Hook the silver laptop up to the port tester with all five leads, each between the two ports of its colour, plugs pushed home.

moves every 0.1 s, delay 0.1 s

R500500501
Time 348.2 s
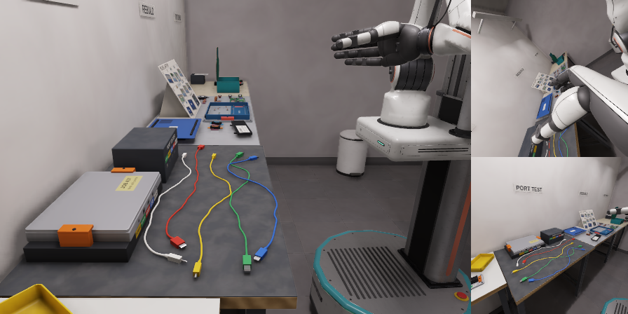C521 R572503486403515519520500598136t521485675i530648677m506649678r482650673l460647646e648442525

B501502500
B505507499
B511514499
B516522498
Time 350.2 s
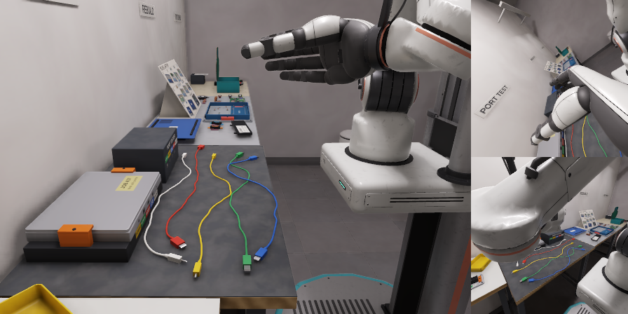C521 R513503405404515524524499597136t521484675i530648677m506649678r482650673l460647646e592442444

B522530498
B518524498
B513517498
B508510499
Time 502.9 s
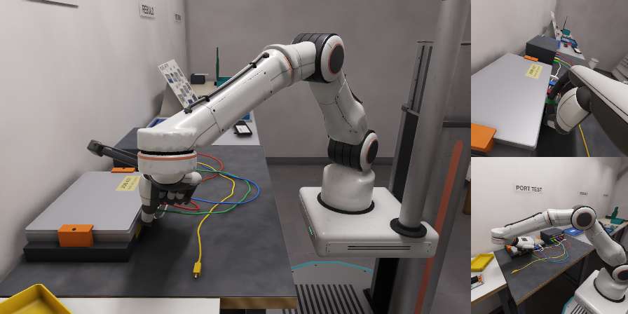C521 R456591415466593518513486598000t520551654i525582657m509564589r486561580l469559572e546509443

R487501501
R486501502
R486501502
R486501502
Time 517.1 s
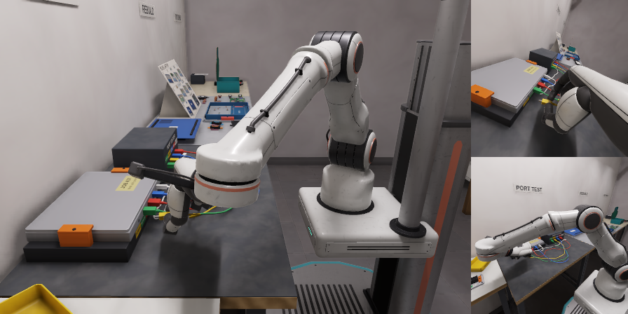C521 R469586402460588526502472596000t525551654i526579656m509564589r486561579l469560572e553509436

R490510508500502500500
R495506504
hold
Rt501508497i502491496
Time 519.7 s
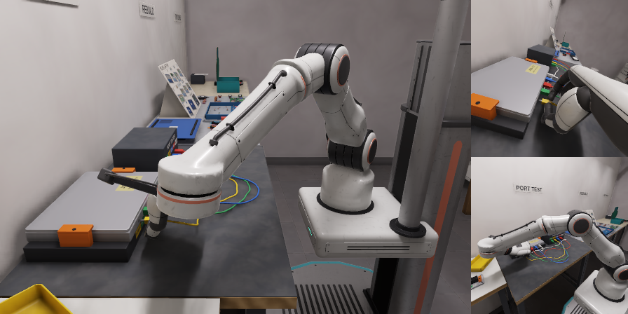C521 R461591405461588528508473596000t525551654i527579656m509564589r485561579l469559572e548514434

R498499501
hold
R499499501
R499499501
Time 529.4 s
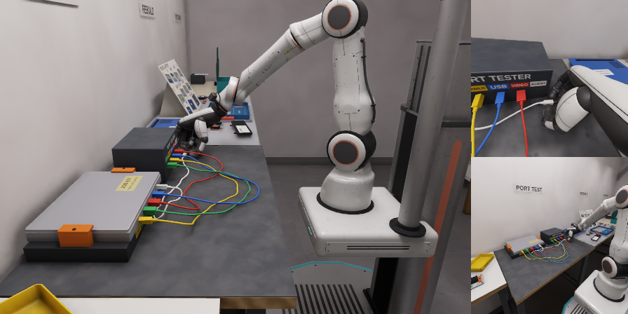C521 R458600530479591463413500550006t524547654i525587657m509561605r486557594l470555585e575487494

Rt500503500i501495500
R502499500500498500500t500503500i500495500
R504499501500494500500i500495500
R506499503500490500500t500503500i500495500
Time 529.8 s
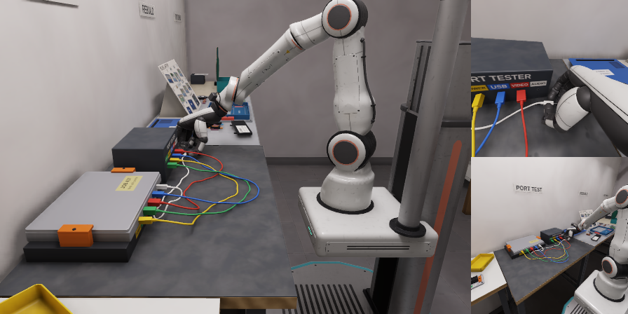C521 R458600529479591463413500549000t525551655i526581657m509561605r486557594l470555585e575487494

R508500504500486500500t500501499i500498498l500500499
R510500506500481500500t500503498i501496497m500500496r500501496l500501497
R511500507499478500500t500505497i501494496m500500495r500500496l501501496
R512500507499476500500r500500496l501501496
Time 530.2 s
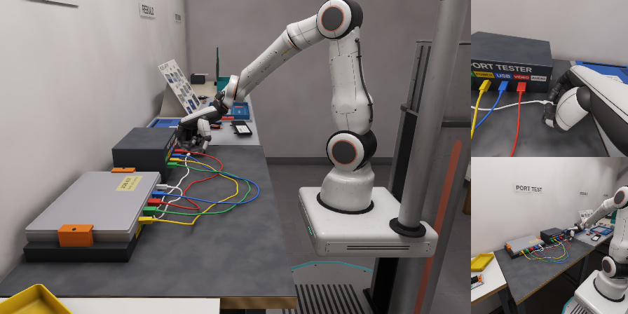C521 R462600531487591460404499530000t525552654i526579657m509561604r486557593l470555583e572488498

R513500507500475499500t500506497i501494497m500500495r500500496l501501496
R513500507500475499500r500500496
R512501507499476499500m500500496r500501496l500501497
R511501505499479499500m500500496r500501496l500501497
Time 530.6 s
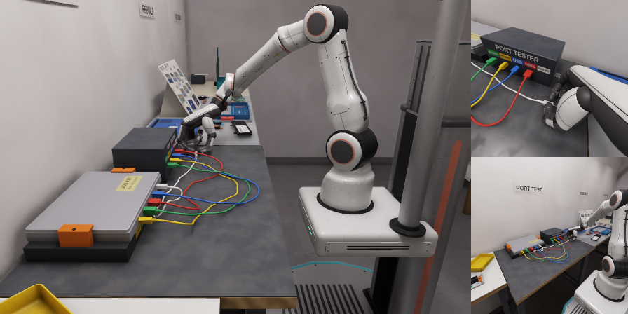C521 R467600534502591459400500494000t525552654i526579656m509562597r486557587l470557578e565492507

R509500504499483499500
R507500503499488500500m500500496r500501496l500501497
R505501502499492500500m500501496l500501497
hold
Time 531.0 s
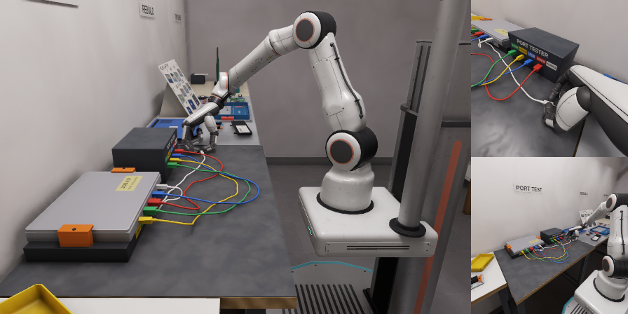C521 R472600536513591460405499469000t525552654i526579656m509562593r486558583l469558575e559495513

Rm500502498r499502498
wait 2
Rt500503499i501497499
Rt500501500i500499500m500499500r500499500
Rt500499500i500501500
R501500500t500498500i500502500
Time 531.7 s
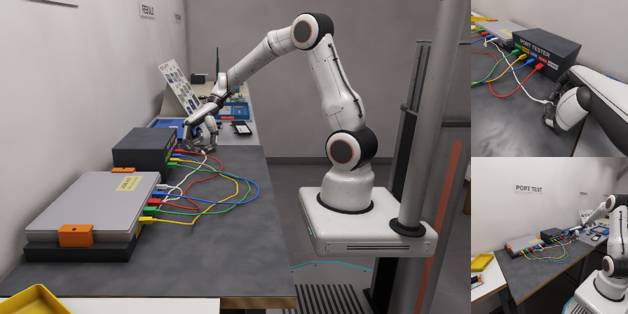C521 R472600536514590460406499466000t525552654i526579656m509564589r486560580l469559573e559496514

R501497499t500497500i500503500
R501491499t500496500i499503500
R502483498499503497500t500496500i499506500m500499506r500499505l501498504
R503477498498506493500m500499508l500498504
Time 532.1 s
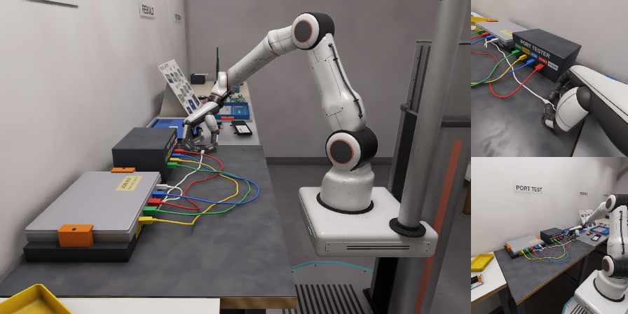C521 R472598536514590460406500466002t525549654i526582656m509563589r486559580l469559573e559495514

R502479498496511486500m500500509l501497505
R502485498494515480500m499500509r500499508l501499506
R502489498493518478500m500500503r500499507
R502491499494518478500m500500503r500499506l501500505
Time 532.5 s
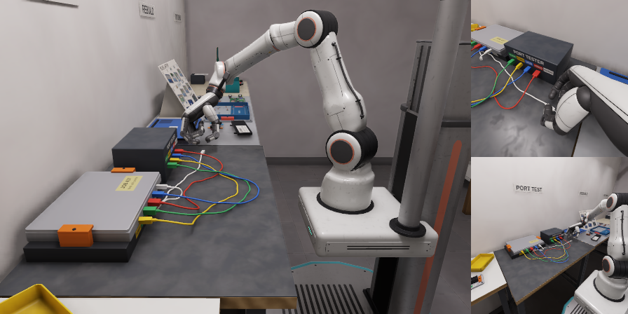C521 R474590535525584452403517480007t525547654i525587657m509562600r486558587l469556579e560494512

R502492499495519478500m500500503r500500503
R502494498497520479500r500500502l500500502
R502494498498520479500m500500503
R502495498499520479500l500500501
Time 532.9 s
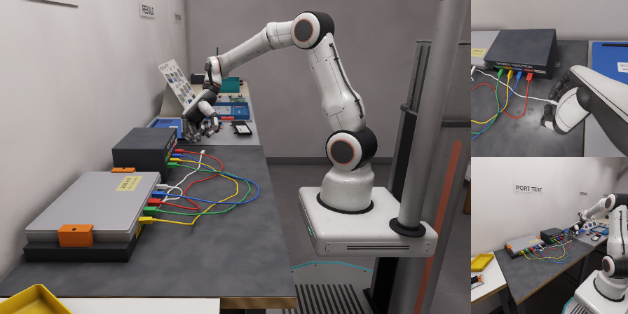C521 R475586534534570437412547506007t525547654i525587657m509561604r486557593l470556584e558495512

R502496498500521480500
R503496497501521480500
R503496498502522480500
R502497498503522481500
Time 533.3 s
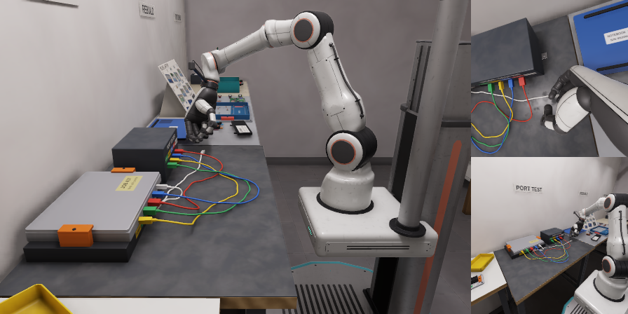C521 R476584533532559426437571530007t525547654i525587657m509561605r486557594l469556585e557495511

R502498498504522482500
R502498497505522482500
R502499497506522483500
R502500497507522484500
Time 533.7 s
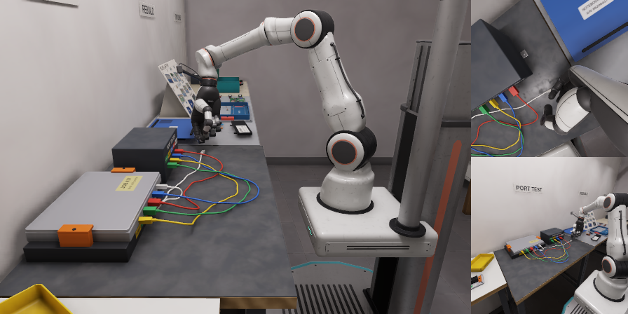C521 R476583532521557420473582551007t525547654i525587657m509561605r486557594l469556585e557494508

R502500497509522484500
R502500496510522484500
R502501496511522485500
R501502496512522486500
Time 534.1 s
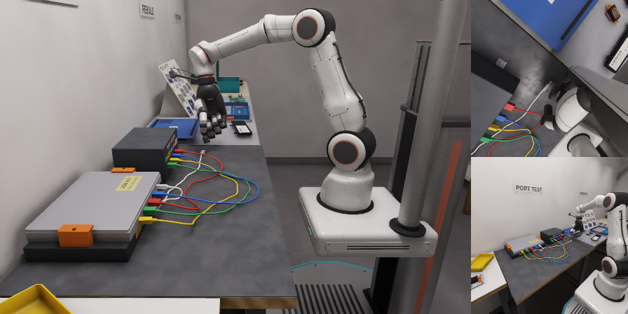C521 R476583531508564423513576564007t525547654i525587657m509561605r486557594l469556585e558493505

R501502496513522487500
R501503496514522488500
R501503496515521489500
R501504495517521489500
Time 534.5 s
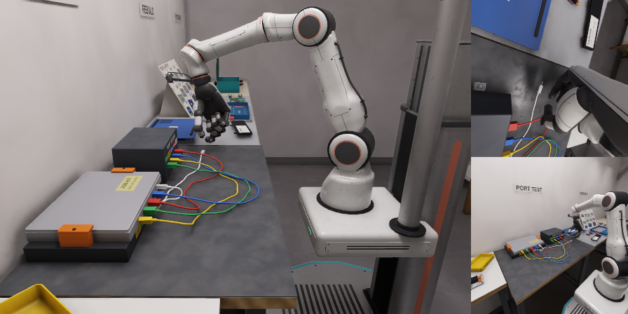C521 R476585530497577437549557567006t525547654i525587657m509561606r486557594l469556585e557493501

R500505495518521490500
R500506495518521491500
R500506496519520493500
R500507496521519494500
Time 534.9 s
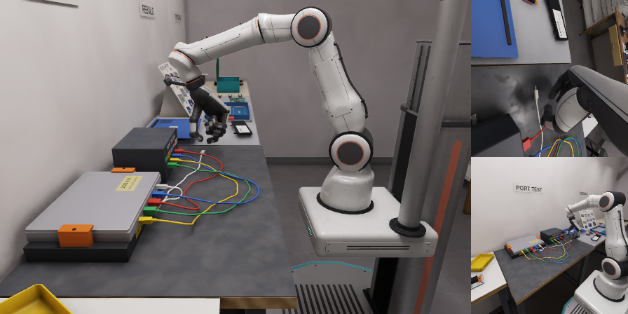C521 R476588530492592462576530558006t525547654i525587657m509561606r486557594l469556585e554493498

R500508496522518495500
R500508497522517496500
R500508497520515497500
R500508497517513498500
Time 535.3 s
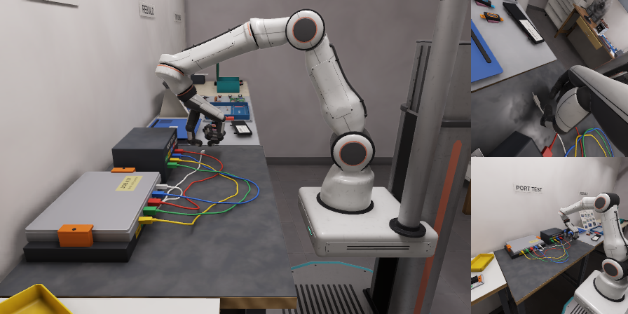C521 R476592531493600497591508541006t525547654i525587657m509561606r486557594l469556585e549495494

R500507498510508499500
R500505500504503499500
hold
hold
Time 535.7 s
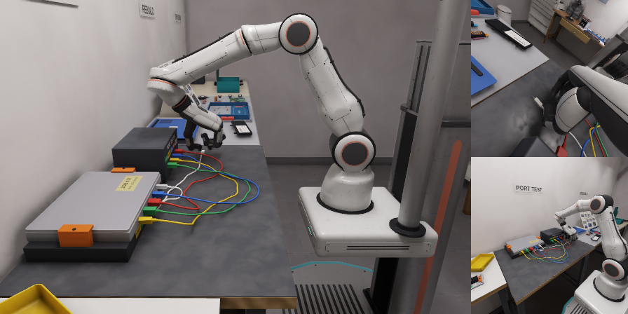C521 R475595531496599515596500530006t525547654i525587657m509561606r486557594l469556585e544497492

hold
hold
R499500501500505500500
R498501503499511500500
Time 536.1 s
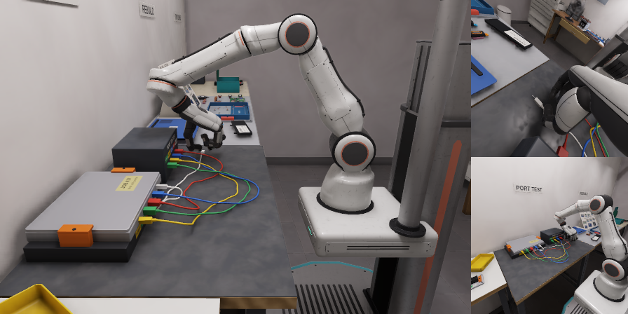C521 R475595531496599515596499529006t525547654i525587657m509561606r486557594l469556585e544498492

R496503505498518500500
R496504507498524501500
R495505507498527501500
R495505507498525500500
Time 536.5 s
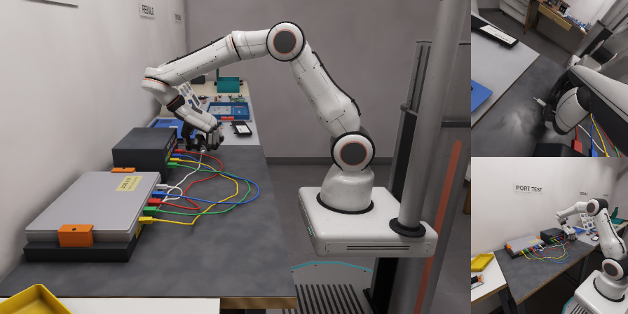C521 R474596533500599514600500504006t525547654i525587657m509561606r486557594l469556585e538502497

R497506505499515500500
R500507502499505501500
R501507499
R501506499
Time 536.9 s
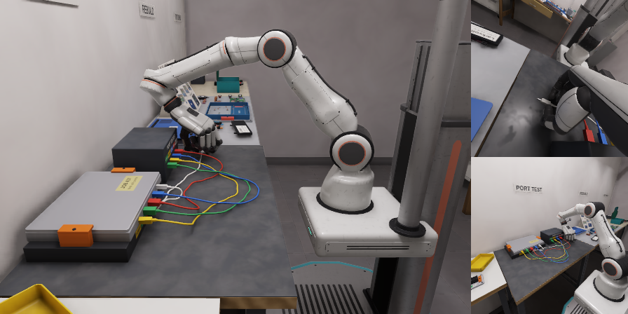C521 R472600534503599512598500480006t525547654i525587657m509561606r486557594l469556585e532507502

R501505500
R501503500
hold
R500503500500500500500
Rt500502500i500498500m500500498r500500499l501500499
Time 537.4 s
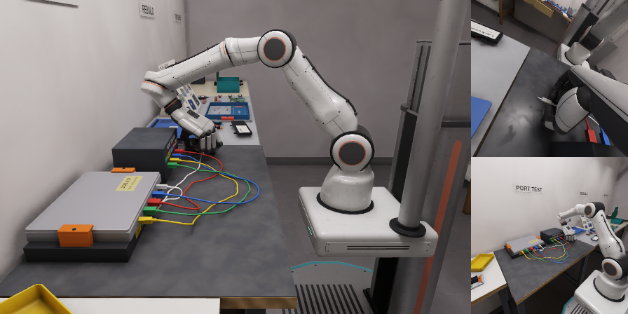C521 R472601534502599512598500480006t525546654i525587656m509561606r486557594l469556585e532507502

Rt500504499i500496499m500500495r500500496l501501496
Rt500507498i501493498
Rt501510496i502490496m500500495r500500496l501501496
R500502501t501510496i502490496m500500495r500500496l501501497
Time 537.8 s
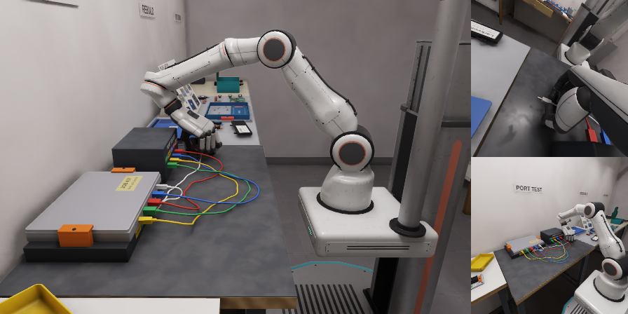C521 R472602534503599512598500480000t525551652i526583654m509561601r486557590l470557581e532507502

R500501501t501509497i501492497m500500496r500500496l501501497
Rm500500496r500501496l500501497
R500501500t501509497i501491497m500500496r500501496l500501497
R500500500i502490497m500500496r500501496l500501497
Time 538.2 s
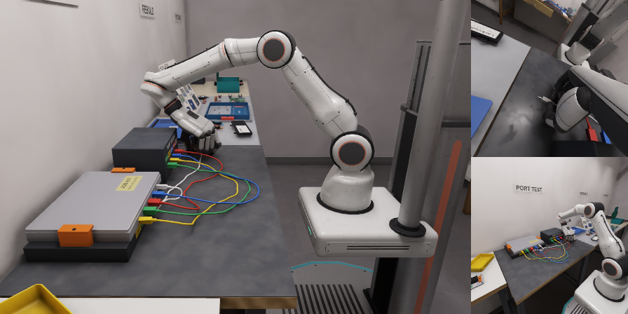C521 R472602534503599512598500480000t525554652i526581654m509562595r486557585l470558577e532507502

R502497500t501509497m500501496r500501496l500501497
R503492499500499500500
R505485498500494501500m500501498r499502498l500501498
R505480497499488502500t500506498i500494498m500502498r499502498
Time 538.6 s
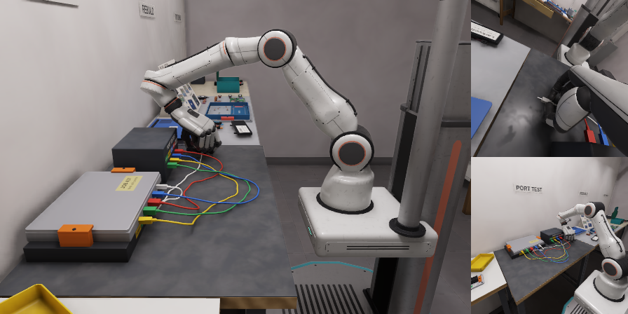C521 R473600534502599512598500481000t525554653i527580655m509563590r486558581l469559573e533507502

R505481496498480502500t500505498i500495498
R503486496497475503500t501506498i501494497r500502499
R502489495497472503500t501508497i501493496
R501490495498472503500t502509496i502491495
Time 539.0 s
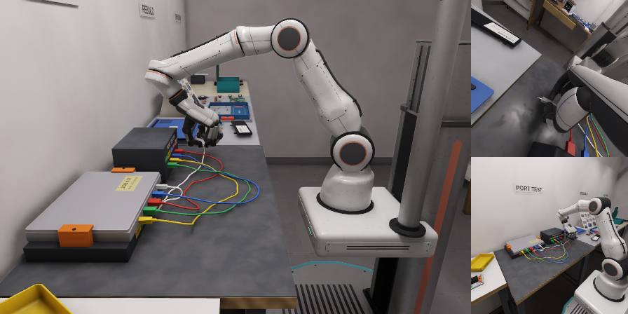C521 R474593532495600507599504513000t525553653i526580656m509564589r486561579l469560572e541500497

R500491495498472503500t502510495i502490495
R500492494497472503500t502511494i502489494
R500494494497472504500t501511495
R499495494498473504500t501512495i502488494
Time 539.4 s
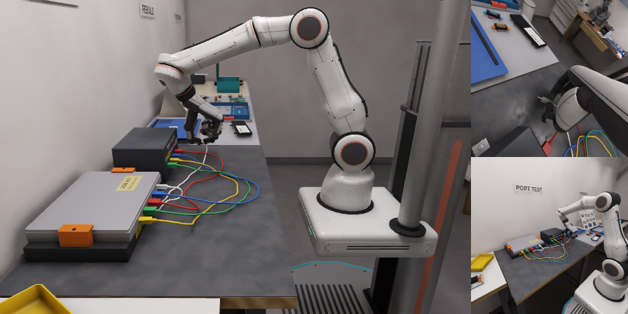C521 R473590530489599499584510553000t525553653i526580655m509564589r486561579l469560572e552494492

R498495495498472504500
R497495495497472504500
R497497494497473504500
R496498494497472504500
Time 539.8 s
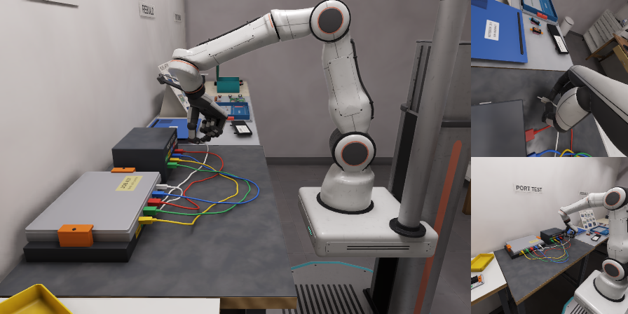C521 R471588527486598488554517582000t525554654i526580656m509564589r486561579l469560572e563489489

R495499494497472504500
R494500495497474504500
R492504494498481503500
R491507494499489503500
